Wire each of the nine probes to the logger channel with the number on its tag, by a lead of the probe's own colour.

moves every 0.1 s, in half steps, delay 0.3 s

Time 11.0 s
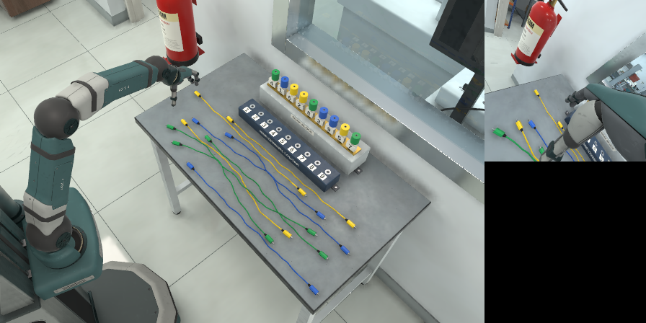C556 R449779510501600500553500585096t515488623i521606624m504606625e391699413

hold
B500500505
B500500519
R498500501 B500500538
R496500502 B500500554
B500500563
B500500566
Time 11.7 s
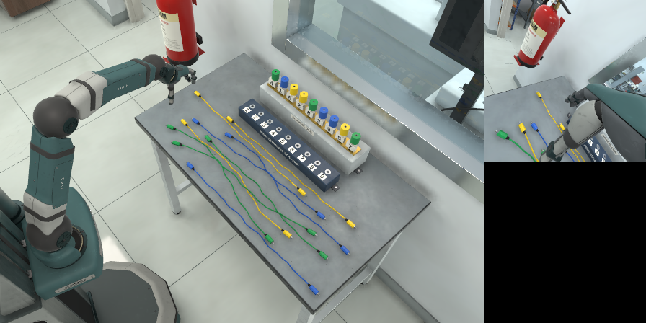C556 R444779513500600500551500586096t515488623i521606624m504606625e390699414

R500500500 B500500562
B500500551
B500500535
R502500499 B501500516
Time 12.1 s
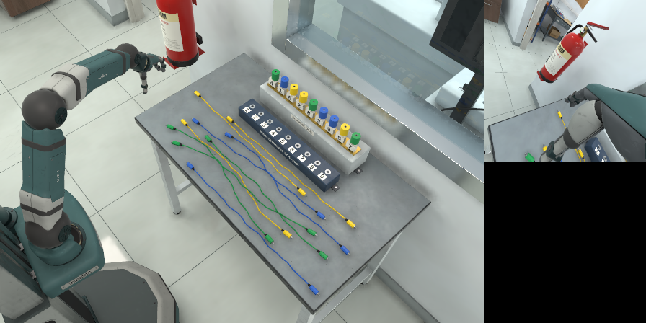C556 R417779527501600500534500594096t515488623i521606624m504606625e382699420

R502500499 B507500503
R504500498 B521500498
B537500499
B549500500
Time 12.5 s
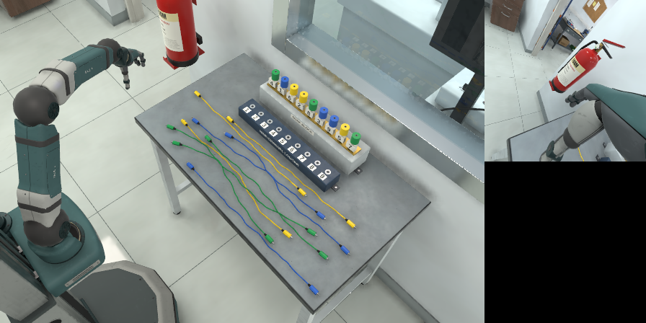C556 R403779532501600500526500597096t515488623i521606624m504606625e377699423

B556500500
B557500501
B553500501
B544500501
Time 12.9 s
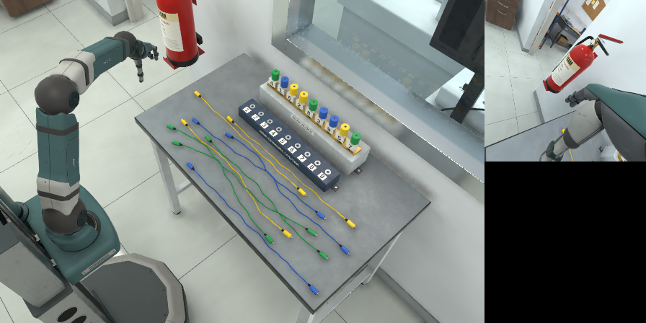C556 R416779543501600500526500597096t515488623i521606624m504606625e387699431

B530500500
B514500500
hold
hold
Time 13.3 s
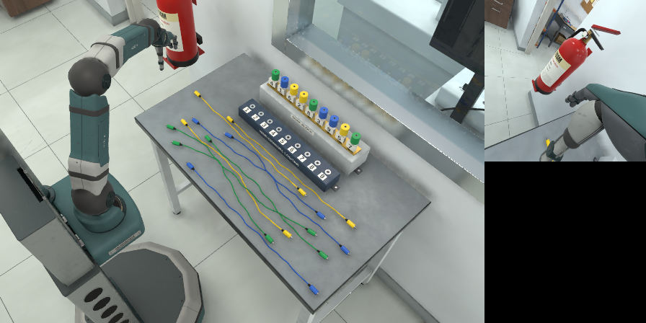C556 R430780555500600500526500597096t515488623i521606624m504606625e404699446

hold
hold
hold
hold
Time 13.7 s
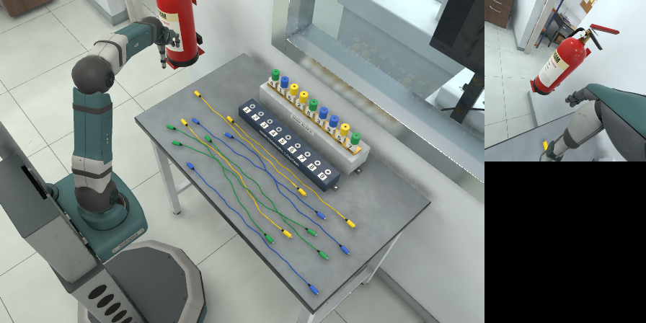C556 R432779557501600500526500597096t515488623i521606624m504606625e406699448

Rm500499500
Ri498500500m500488501
Ri496500500m500457488
Ri495500500m501442464
Rm502455454
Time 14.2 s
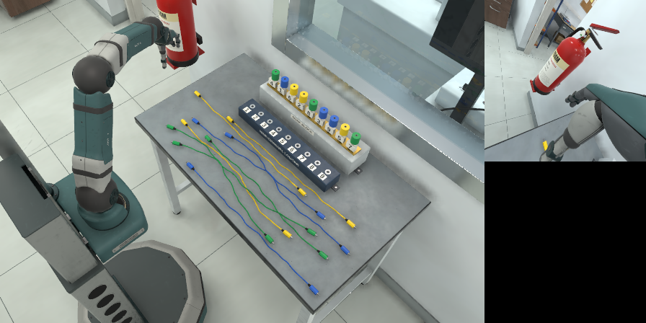C556 R433779557501600500526500597096t515488623i521606624m504606625e406699448

Ri498500500m502479464
Rm501495484
Rm500498493
Rm500499495
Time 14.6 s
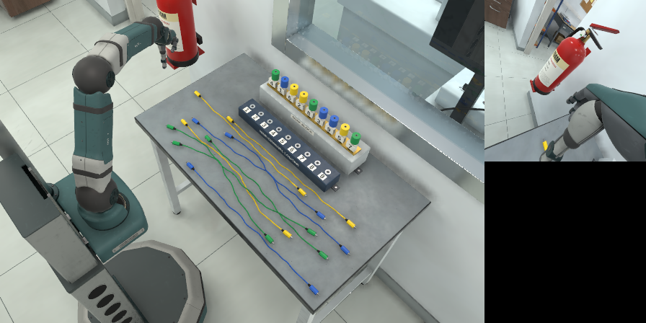C556 R433779557501600500526500597074t515488623i517605624m505549594e406699448

hold
hold
Re501494502
R500502500
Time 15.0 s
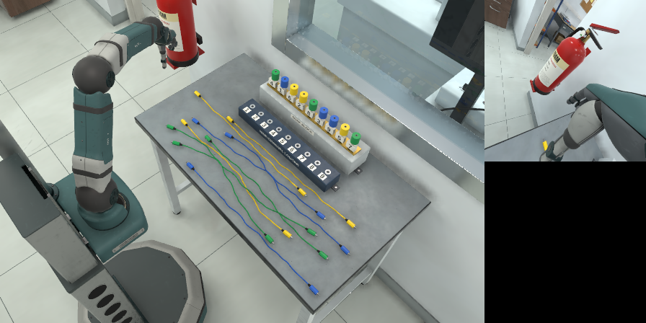C556 R433779557501600500526500597072t515488623i516605624m506544576e406699448

Re501486506
Re501482506
Re502478508
Re502480508
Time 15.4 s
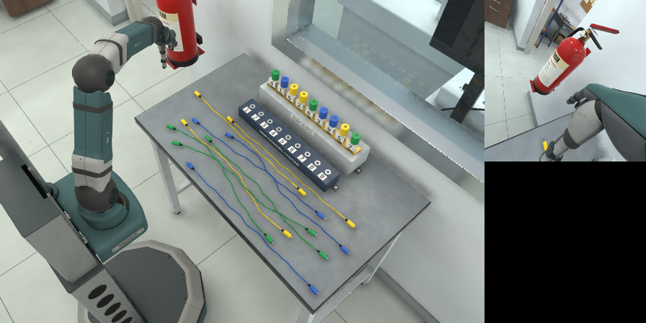C556 R433779557501600500526500597072t515488623i516605624m506543574e406698448

Re503476510
Re503474510
Re503472512
Re504472513
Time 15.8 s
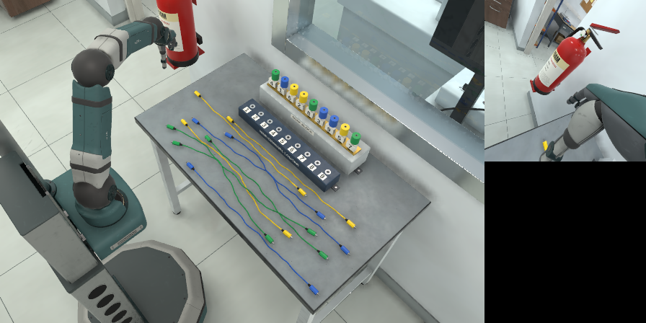C556 R433780558501600500526500597072t515488623i516605624m506543574e407694450

Re504470513
Re505470515
Re503470516
Re504470518
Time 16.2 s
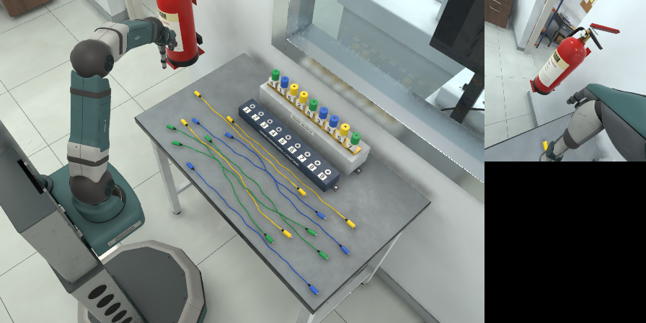C556 R433780557501600500526500597072t515488623i516605624m506543574e408688452

Re504470518
Re504470518
Re504472518
Re504474518
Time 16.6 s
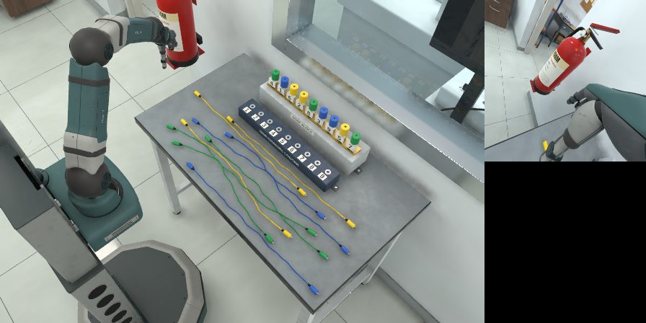C556 R433780557501600500526500597072t515488623i516605624m506543574e408682456

Re504474518
Re504474518
Re504476518
Re504476518
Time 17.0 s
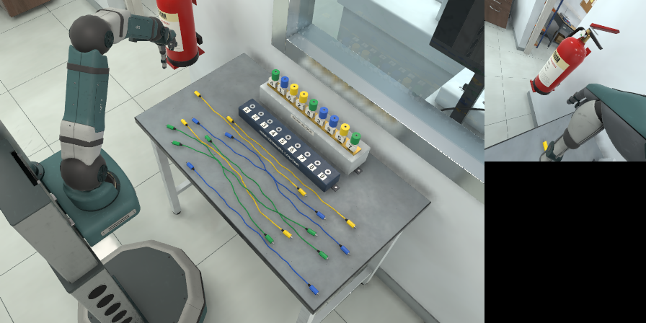C556 R433780558501600500526500597072t515488623i516605624m506543574e409676459

Re505476520
Re505476520
Re505478520
Re504478518
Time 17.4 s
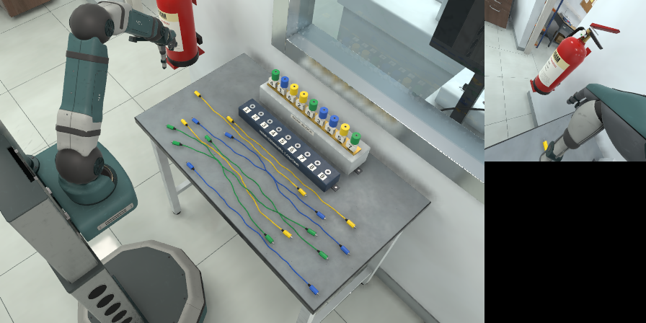C556 R433780557501600500526500597072t515488623i516605624m506543574e411671463

Re504480518
Re505482515
Re503486512
R500498500e503488510
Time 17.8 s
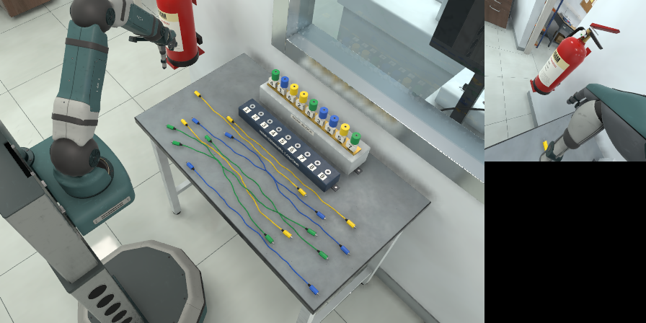C556 R433780557501600500526500597072t515488623i516605624m506543574e412666467

Re502490508
hold
Re502494504
hold
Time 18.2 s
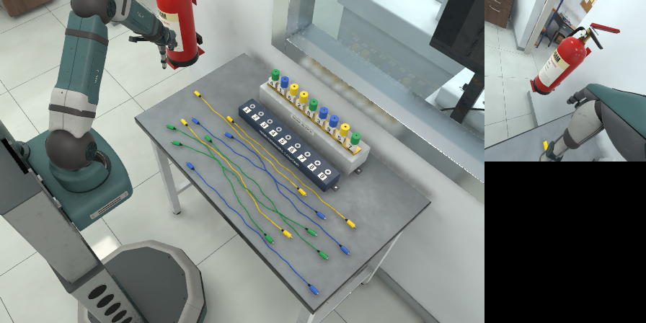C556 R433780557501600500526500597072t515488623i516605624m506543574e412663470

hold
hold
hold
R520500477501502497500t500508501i499493501
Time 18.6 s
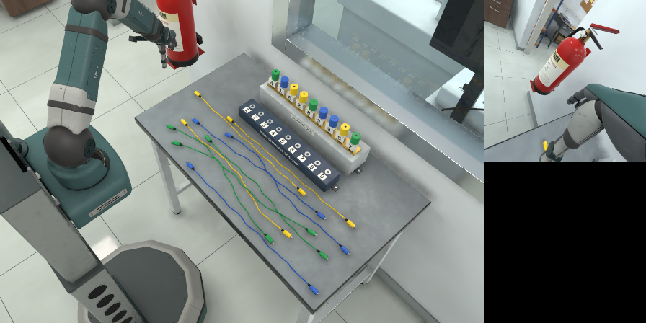C556 R433779558501600500526500597072t515488623i516605624m506543574e413662471

R540504454502502495500t500512501i499489501
R558506432500504491500t500514501i500486501
R568506420499504489500t500511497i500487493
R574508415499506489500t500511491i500487487
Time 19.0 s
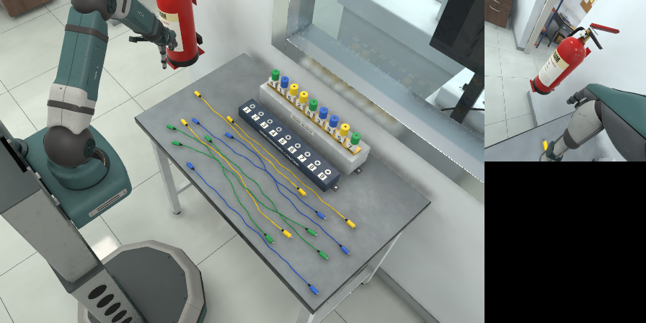C556 R434780556501600500526500597069t515489623i516604624m506543574e413661471

R576508414499506489500t501513483i501488483
R577510411499508489500i501490488
R578510413498508487500t500511490i501490495
R578510413498508487500t500511496i501490499
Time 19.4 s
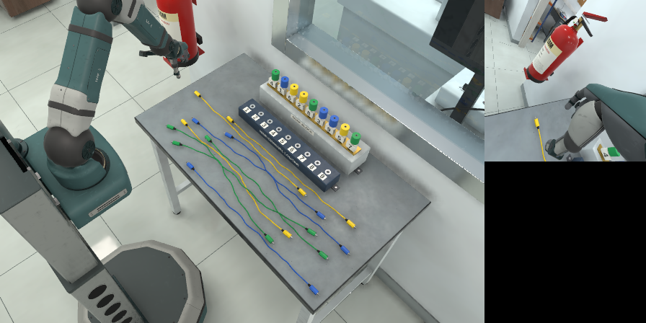C556 R447781541508600500529497596042t516506622i515584619m506543574e419657465

R578508413497510488500t501510499i501495500
R577508411497510488500t501508500i501495500
R577510411497512488500t500501499i501495498m500500499
R579510410497512488500t500497500i500497500m500501500
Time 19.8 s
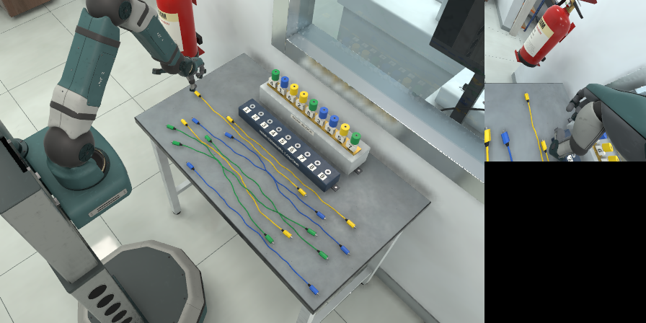C556 R463783523516599499534495594022t516520607i517571608m506543574e426655459

R580510412495512489500t500500499m500500501
R577510411494512487500t501503500m500500501
R577508411494512487500t500508498i501492497m500500499
R577508411495512489500t500502500i500500499m500501500
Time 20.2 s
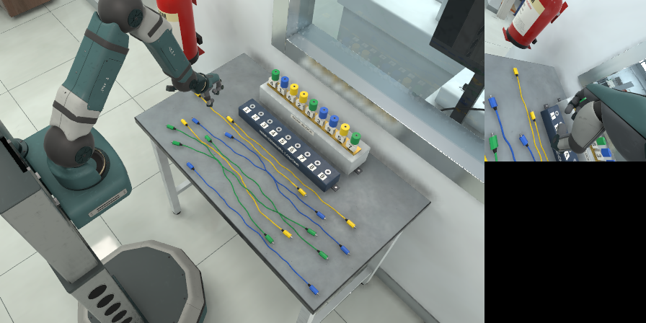C556 R479785505524597496541494591014t517525606i518565607m506543573e435654452

R577510411493514490500i500501500
R578512409493514490500m500500501
R577512411492512488500
R575514412493512490500
